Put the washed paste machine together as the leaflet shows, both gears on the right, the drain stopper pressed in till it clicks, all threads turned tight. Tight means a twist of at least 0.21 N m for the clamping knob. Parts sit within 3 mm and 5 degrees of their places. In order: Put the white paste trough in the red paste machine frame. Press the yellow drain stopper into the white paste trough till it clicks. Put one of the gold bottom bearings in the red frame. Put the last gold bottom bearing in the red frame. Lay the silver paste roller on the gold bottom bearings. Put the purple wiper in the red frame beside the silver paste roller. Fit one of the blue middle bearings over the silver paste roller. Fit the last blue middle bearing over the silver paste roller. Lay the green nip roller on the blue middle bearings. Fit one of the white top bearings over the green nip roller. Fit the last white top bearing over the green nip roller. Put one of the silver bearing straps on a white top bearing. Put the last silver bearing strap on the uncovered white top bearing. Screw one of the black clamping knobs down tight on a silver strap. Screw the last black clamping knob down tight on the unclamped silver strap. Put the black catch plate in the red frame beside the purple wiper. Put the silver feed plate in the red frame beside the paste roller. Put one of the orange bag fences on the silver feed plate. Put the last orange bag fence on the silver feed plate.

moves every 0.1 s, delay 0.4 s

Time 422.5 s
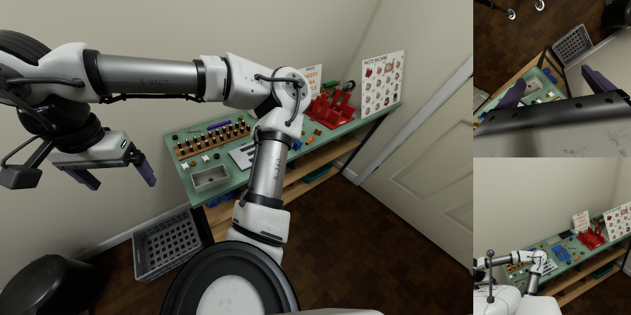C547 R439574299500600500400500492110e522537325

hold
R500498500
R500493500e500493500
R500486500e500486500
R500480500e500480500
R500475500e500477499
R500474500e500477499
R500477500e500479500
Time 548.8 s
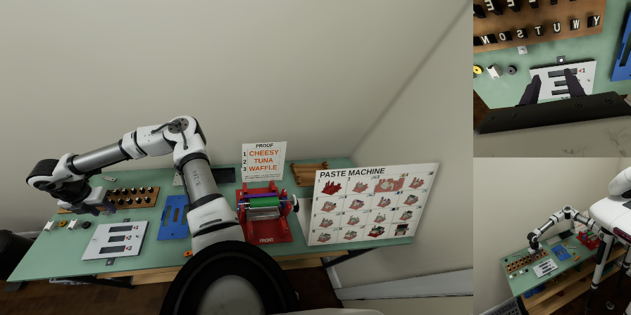C547 R381642312501600500599499516047e467567331

B499530500
B499534500
B499538500
B499541500
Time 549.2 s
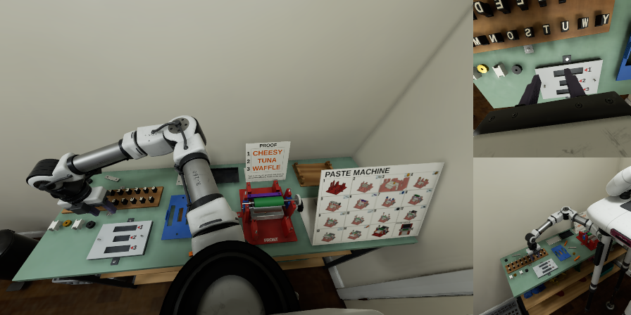C547 R381642312501600500599499516047e467567331

B499543501
B499544501
B499544500
B499544500
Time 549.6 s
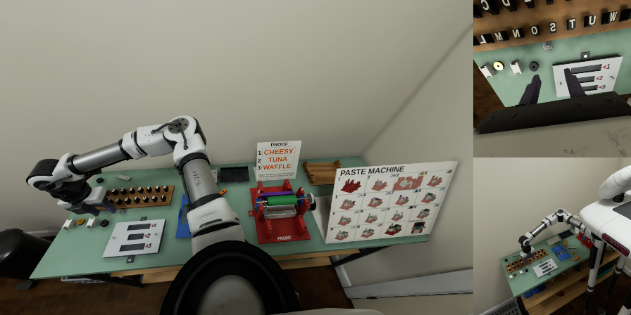C547 R381642312501600500599499516047e466567331

B499543500
B499541500
B499538500
B499534500
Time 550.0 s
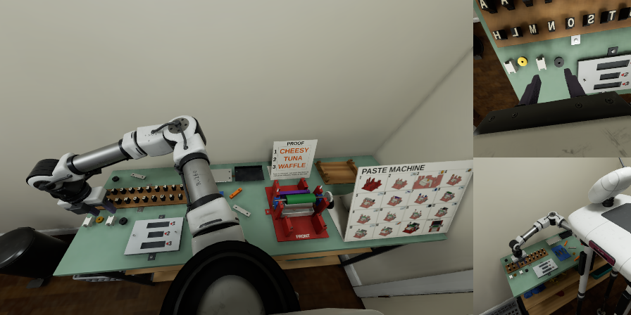C547 R381642312501600500599499516047e467567331

B499530500
B499526500
B500521501
B500516501
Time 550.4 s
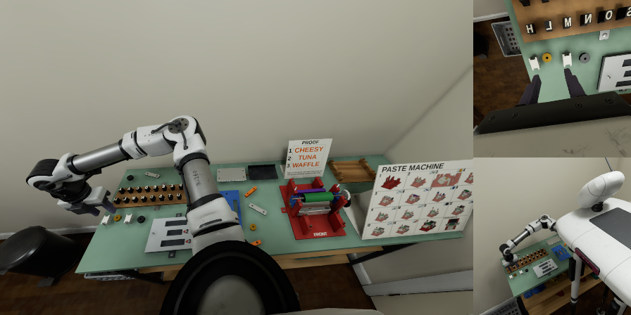C547 R381642312501600500599499516047e467567331

B500510500
hold
hold
hold
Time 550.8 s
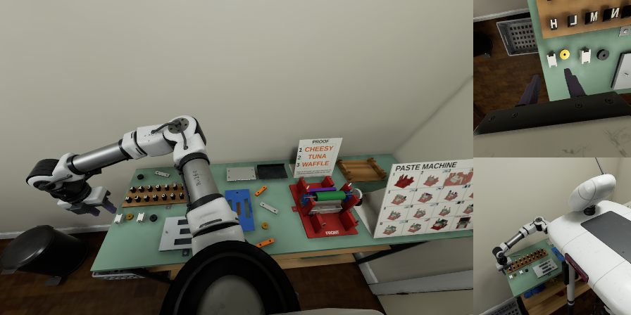C547 R381642312501600500599499516047e467567331

R501508501
R501517502500500501500
R501521502
R500519501
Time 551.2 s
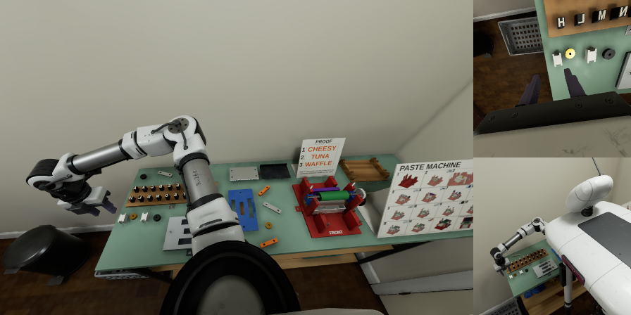C547 R381642312501600500599499516047e467567331

R499511500
hold
hold
hold
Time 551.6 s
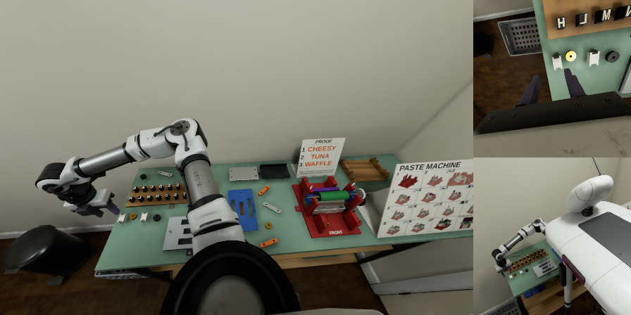C547 R381647313500600500599500516047e467570331

R503507501501501501486
R506513502503502501500
R508517503505503501500
R507516503506503501500
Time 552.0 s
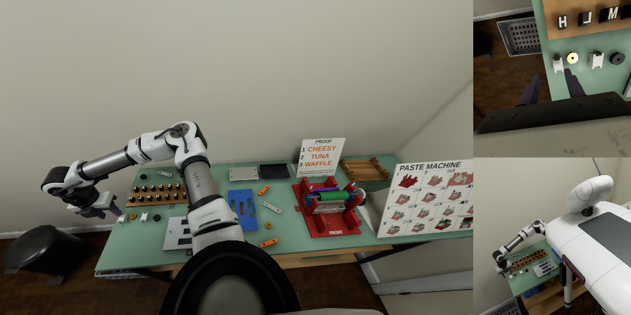C547 R381650313500600500599500516047e467571331

R506516502
R503514502502500500500
R501513501501500500500
R500512500
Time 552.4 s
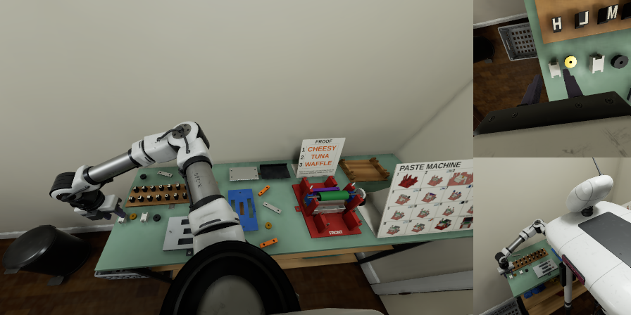C547 R383655314499600505599500513035e468572332

hold
R500503500
hold
hold
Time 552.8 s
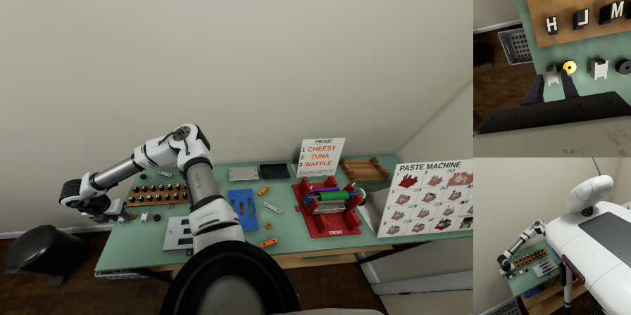C547 R385661314499600508599500512033e468574332

R500501500500500500478
hold
hold
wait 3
R501495500
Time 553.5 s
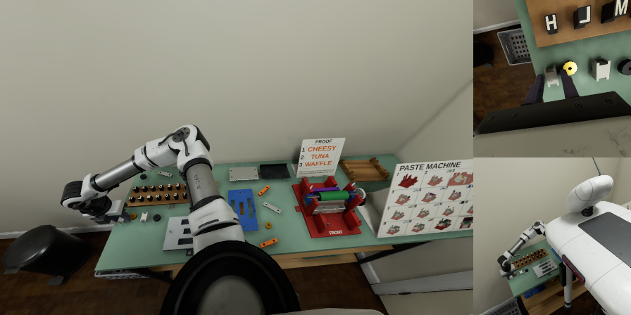C547 R385662314499600508599500512033e468575332

R502485500
R510473503
R525466507
R542467512
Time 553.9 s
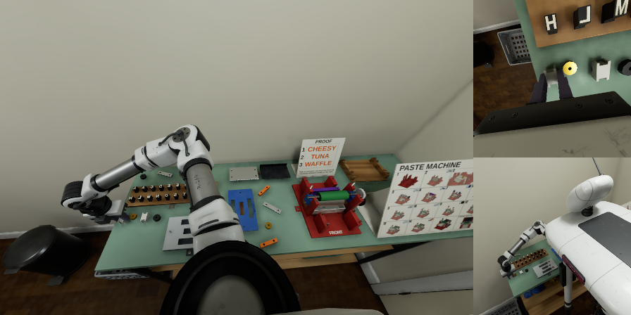C547 R385662314499600508599500512021e468575332

R554473514
R560480515
R562486516
R563490516499501499500
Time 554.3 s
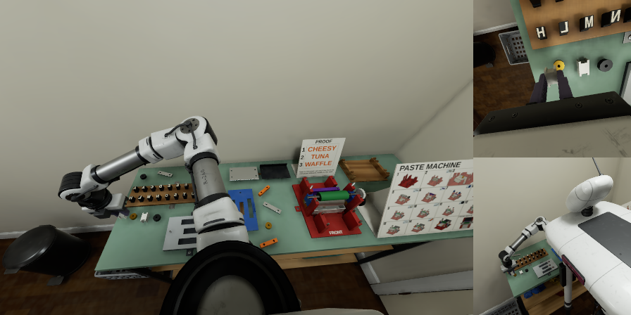C547 R392651316498600509599501512021e474569334

R564491516
R564492516
R564492516
R563492516
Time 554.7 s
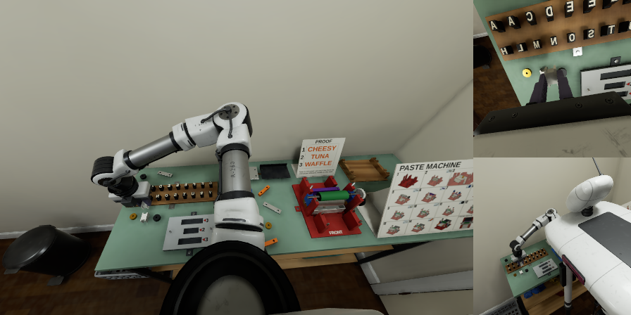C547 R416643322498600509599501512021e498561336

R563491515500501499500
R564492513
R564492510
R565491508
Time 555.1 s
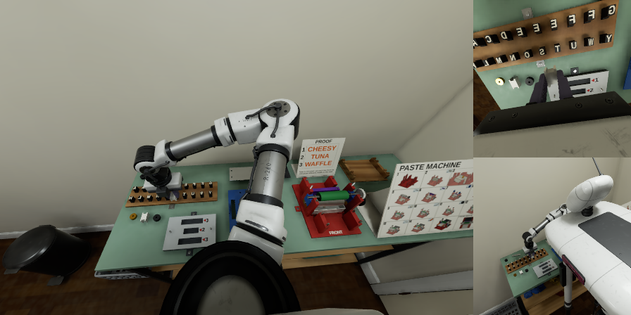C547 R443639329498600508599501511021e526556331

R565491506500501500500e553497448
R565492503
R565492501
R565491499
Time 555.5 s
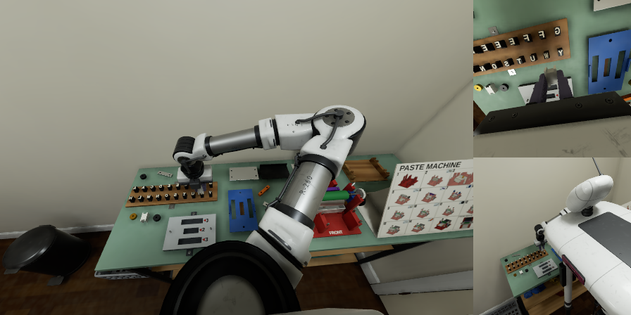C547 R469636334499600508599500510021e552552316

R565491497500501499500
R565492495
R565492494
R565492492
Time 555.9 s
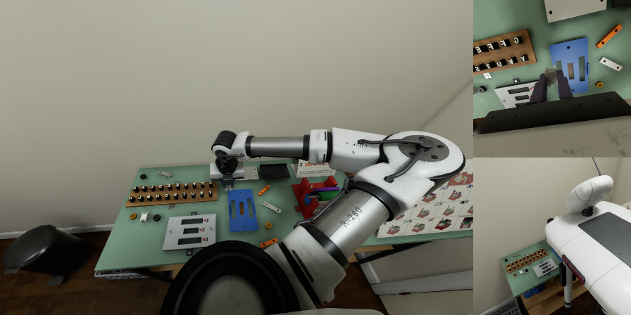C547 R496632335498600508600501510021e572550293

R565491492
R564492493499501499500
R565493493
R564494493
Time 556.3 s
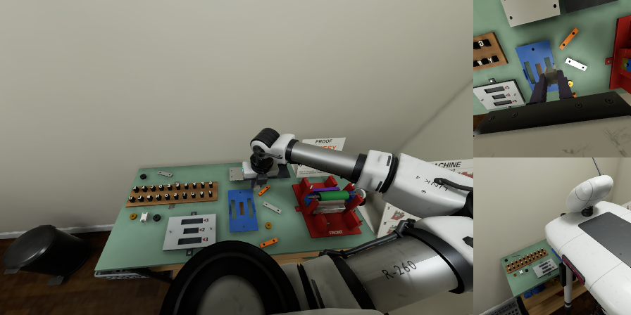C547 R523628332499600508600501509021e583550266

R562496493
R555500493
R546506494e501512483
R532510496
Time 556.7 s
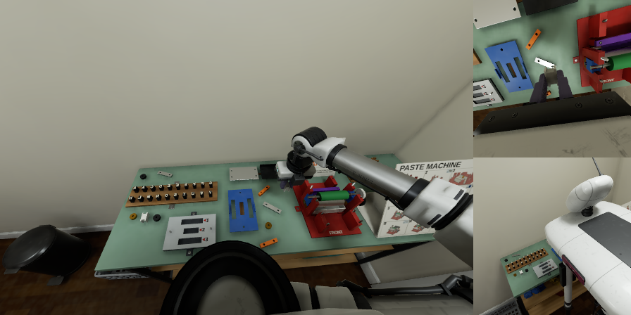C547 R550625329499600508600501508021e586551245

R517514499
R506512500
R501507500
hold
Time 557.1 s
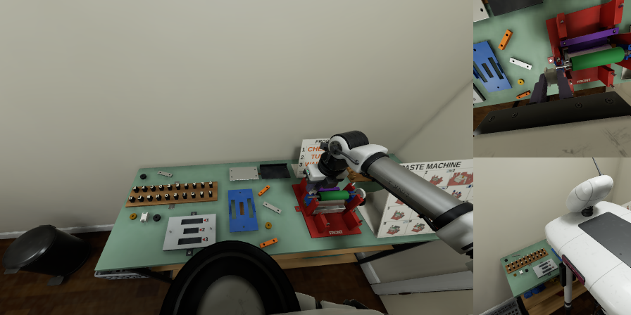C547 R571626326499600508600501508021e586555234

R499500500
hold
hold
hold
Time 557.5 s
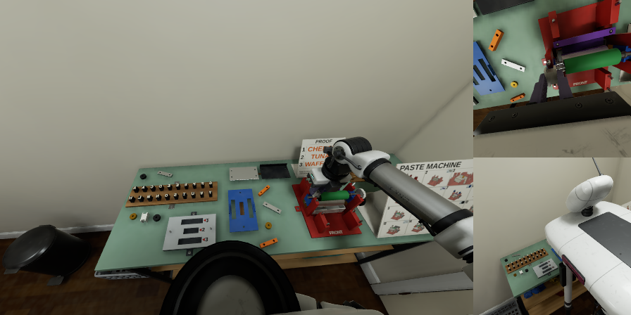C547 R574630326499600507600500508021e586558233

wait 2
R499500500501500500500
R500500499502500501500
R500501498
R500503498
R500504500
R500505500
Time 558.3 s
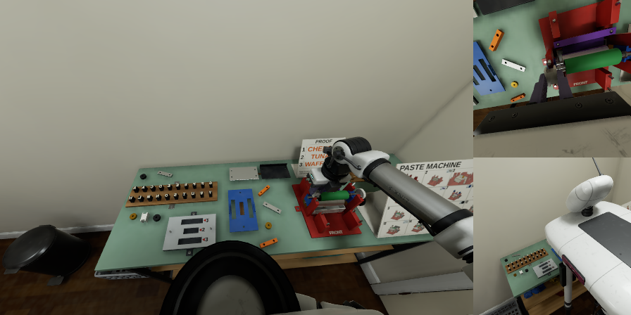C547 R573630326499600508600500508021e586558233

R500505500
R500505500
R500505500
R500506500
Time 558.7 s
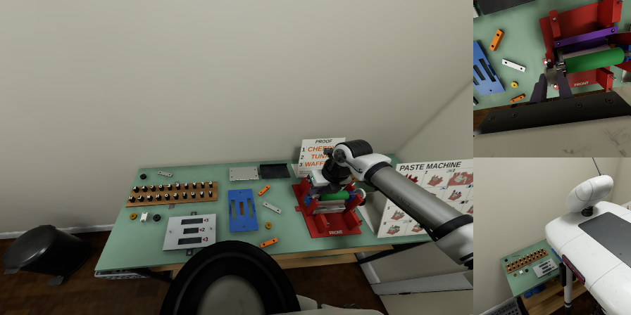C547 R574631325498600509600501508021e586559232

R500506500
R499505500
R499505500
R499505500
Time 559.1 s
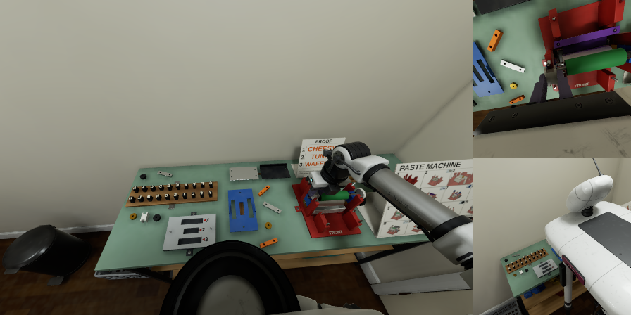C547 R574633325499600509600501508021e586560232

R500506500
R500506500
R500504500
hold
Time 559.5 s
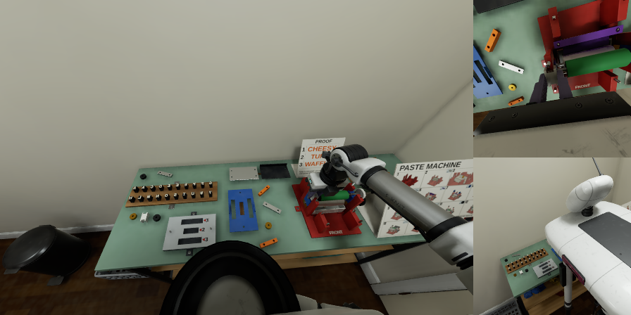C547 R574635325499600509600501508021e587561232

hold
R500500500
hold
hold
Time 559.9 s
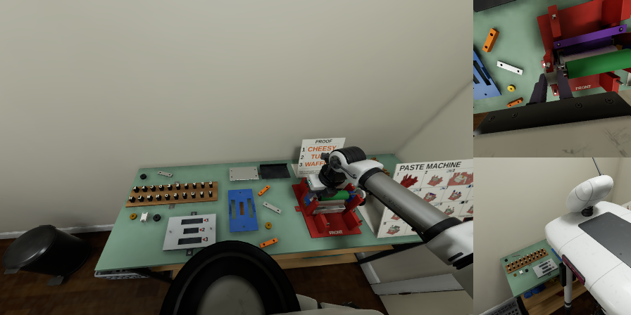C547 R574637325499600509600501508021e587561233

hold
R500500500500500500510
R500500500500500500507
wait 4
R500497500
R499489500
R494482501
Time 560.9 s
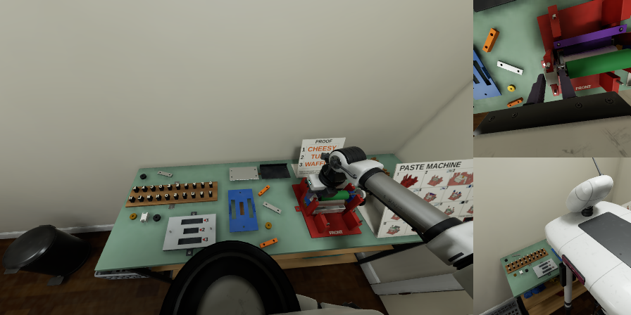C547 R574637325499600509600501508028e587562232

R482482502
R467487505
R452494507
R443499508
R439503509499500500500
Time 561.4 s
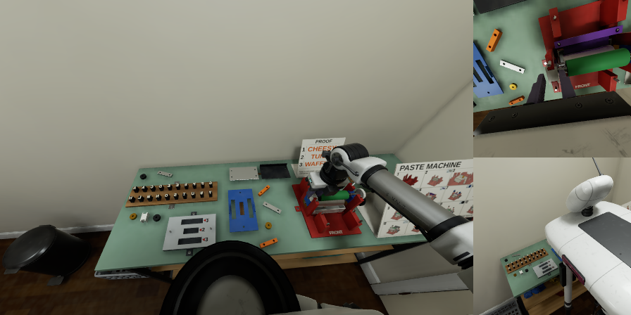C547 R573633326499600509600501508028e586559232

R438506509
R438507509499499500500
R438507508499499500500
R438507508
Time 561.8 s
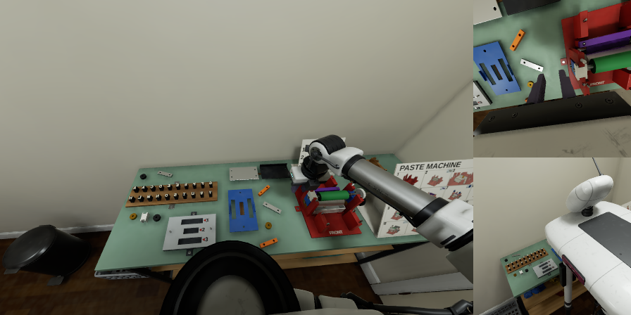C547 R555629328499600509600500508028e586555240

R438508507499500501500
R438508505498500501500
R438507503e477506561
R438507501499499500500
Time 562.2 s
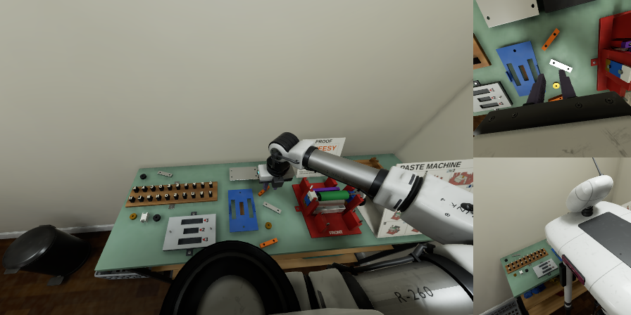C547 R529632332500600508600500509028e585553260

R438508499
R438508496
R438507494499500500500
R438507491
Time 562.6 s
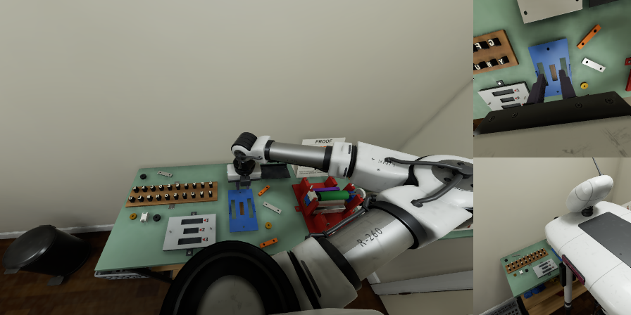C547 R504635334499600505600500509028e578554285

R438508489499499501500
R439508486499499501500
R440507484
R440507483499500500500
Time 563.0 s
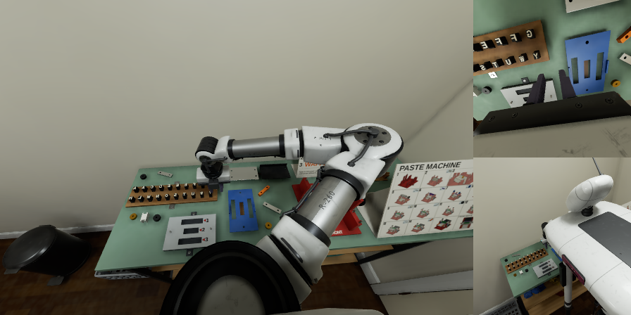C547 R478639333500600504600500509028e562556308

R440507484498499500500
R440507484
R441507483
R443507483499500501500
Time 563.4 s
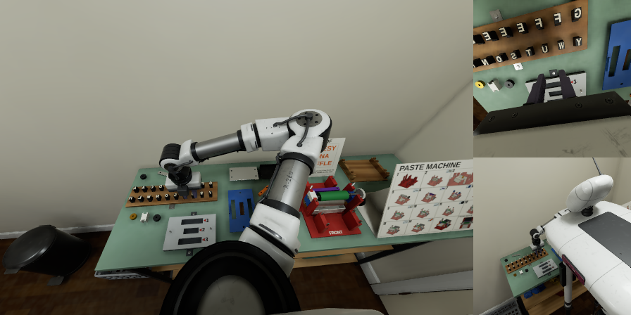C547 R453642328500600503599500510028e539559326

R448507485
R456505488
R466505491
R479507495
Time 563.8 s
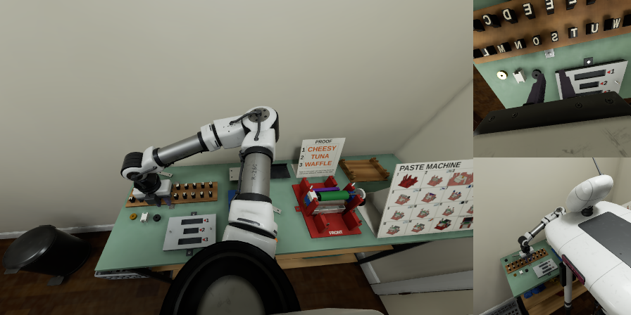C547 R428645321500600501599499511028e513563335

R490508498
hold
hold
R500500500
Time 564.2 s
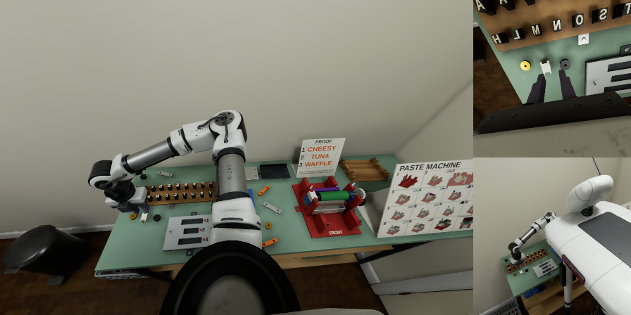C547 R409648316500600500599500511028e494567337

hold
R500502500500500500506
R501507500
R501513501
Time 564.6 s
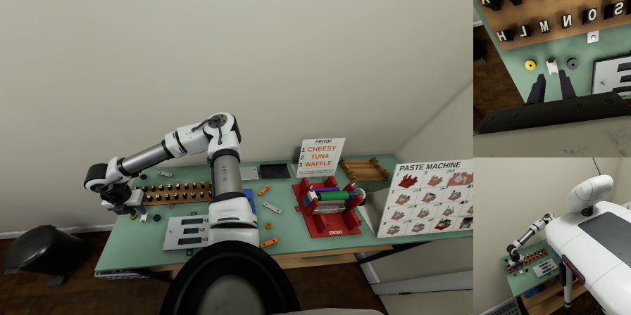C547 R406650315500600500599500511028e491568337

R500518501
R500520501
R500519500
R500516500
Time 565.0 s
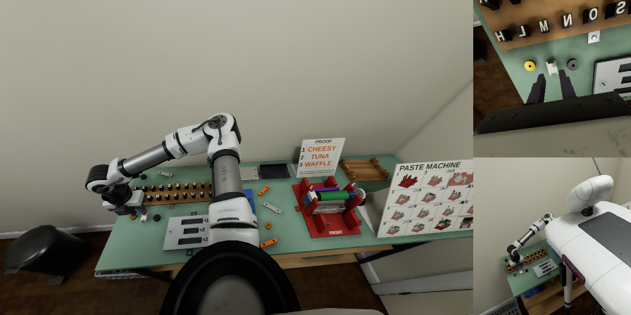C547 R407651315500600500599500511028e491569337

R500513500
R500509500
hold
R500501500
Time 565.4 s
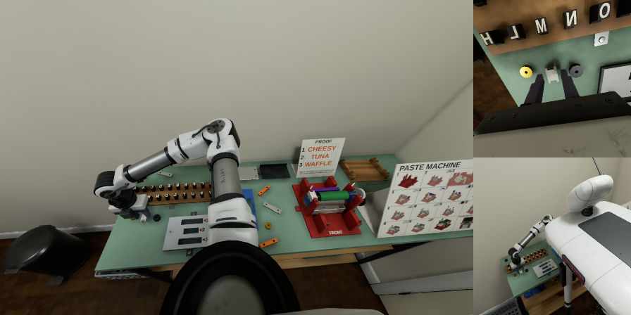C547 R406659315500600500599500511034e490573337

hold
hold
R500500500500500499478
hold
